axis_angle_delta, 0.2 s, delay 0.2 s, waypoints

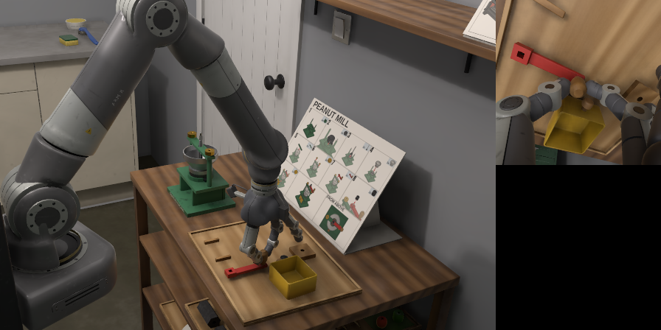R 524 -140 56, 5 0 -100, 100 6 5, 16, tips 0 -21 175, 30 105 172, 0 18 177, -30 105 171. Camera -350 -863 855, 67 60 -45, 68 -73 4

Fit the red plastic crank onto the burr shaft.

position: 1.2 3.5 5.4; rotation: 0.01 -0.01 -1.00 10.9; gripper: 0.1; thumb: 0.0 2.3 -1.0; index: 0.0 -0.5 0.3; middle: 0.0 -3.5 -1.8; ring: 0.0 -0.7 0.3
